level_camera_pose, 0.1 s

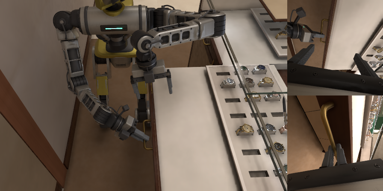R 2 885 490, 83 50 -25, 53 -85 2, 10. L 35 657 556, 21 96 -20, 98 -20 3, 110. Camera 1631, 0 77 64, 100 1 0
R500721372583550475553415502010 L509664389521596480598480503110

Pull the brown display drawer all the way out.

R488721372583551476553415502000
